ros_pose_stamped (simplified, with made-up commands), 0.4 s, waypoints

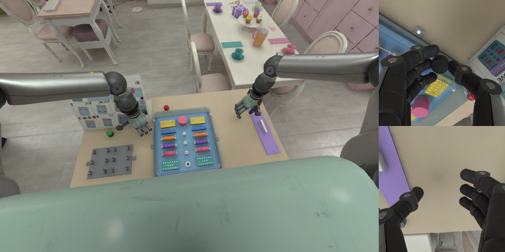R 512 -376 119, 0 1 -100, 0 100 1, 53, tips 0 -36 145, 23 34 147, 0 34 147, -23 34 147. L 473 191 132, 0 0 -100, 86 50 0, 20, tips 0 17 144, 23 -13 145, 0 -21 147, -23 -14 145. Base. Camera 119 -9 782, 46 -6 -88, -12 -99 0
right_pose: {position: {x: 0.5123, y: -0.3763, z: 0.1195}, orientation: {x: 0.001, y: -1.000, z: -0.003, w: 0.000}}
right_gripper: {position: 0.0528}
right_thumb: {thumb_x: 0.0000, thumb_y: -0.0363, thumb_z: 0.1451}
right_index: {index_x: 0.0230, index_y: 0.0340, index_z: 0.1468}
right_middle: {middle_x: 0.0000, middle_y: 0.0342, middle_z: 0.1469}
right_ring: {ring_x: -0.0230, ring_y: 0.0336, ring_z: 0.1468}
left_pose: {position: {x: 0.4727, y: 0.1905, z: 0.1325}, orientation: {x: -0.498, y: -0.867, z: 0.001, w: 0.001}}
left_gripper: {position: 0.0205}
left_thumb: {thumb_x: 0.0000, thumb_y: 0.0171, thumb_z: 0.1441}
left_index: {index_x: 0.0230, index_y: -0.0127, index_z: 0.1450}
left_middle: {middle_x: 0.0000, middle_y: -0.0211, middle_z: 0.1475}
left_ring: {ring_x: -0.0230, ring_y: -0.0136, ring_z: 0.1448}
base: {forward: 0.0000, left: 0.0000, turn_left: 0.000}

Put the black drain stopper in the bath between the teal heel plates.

right_pose: {position: {x: 0.5125, y: -0.3765, z: 0.1195}, orientation: {x: 0.000, y: -1.000, z: -0.003, w: 0.000}}
right_gripper: {position: 0.0520}
right_thumb: {thumb_x: 0.0000, thumb_y: -0.0362, thumb_z: 0.1451}
right_index: {index_x: 0.0230, index_y: 0.0336, index_z: 0.1467}
right_middle: {middle_x: 0.0000, middle_y: 0.0338, middle_z: 0.1468}
right_ring: {ring_x: -0.0230, ring_y: 0.0333, ring_z: 0.1468}
left_pose: {position: {x: 0.3799, y: 0.0878, z: 0.1344}, orientation: {x: -0.293, y: -0.956, z: 0.000, w: 0.003}}
left_gripper: {position: 0.0062}
left_thumb: {thumb_x: 0.0000, thumb_y: 0.0095, thumb_z: 0.1414}
left_index: {index_x: 0.0230, index_y: -0.0124, index_z: 0.1449}
left_middle: {middle_x: 0.0000, middle_y: -0.0095, middle_z: 0.1441}
left_ring: {ring_x: -0.0230, ring_y: -0.0133, ring_z: 0.1446}
base: {forward: -0.0002, left: 0.0000, turn_left: 0.000}
